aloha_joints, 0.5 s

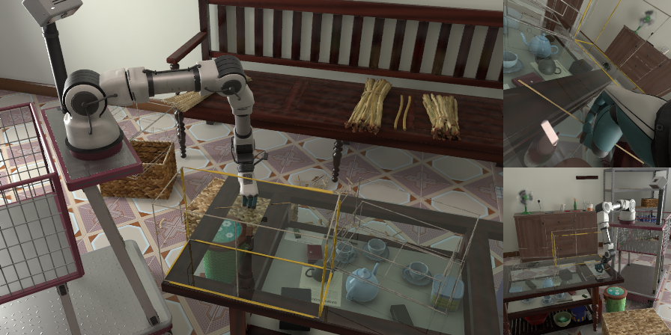R joints 14 84 22 90 101 -59 -4, 772 -184 -4, 0 0 -100, -36 -93 0, 0, tips 18 38 105, 19 51 106, 6 43 70, -10 40 62. Camera 92 -1503 1155, 38 74 -55, 89 -46 -1
[0.243, 1.466, 0.380, 1.563, 1.758, -1.036, -0.064, 0.00, 0.018, 0.038, 0.105, 0.019, 0.051, 0.106, 0.006, 0.043, 0.070, -0.010, 0.040, 0.062]

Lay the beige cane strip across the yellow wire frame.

[0.247, 1.448, 0.382, 1.581, 1.761, -1.038, -0.063, 0.01, 0.018, 0.041, 0.104, 0.019, 0.049, 0.105, 0.006, 0.044, 0.065, -0.010, 0.041, 0.058]
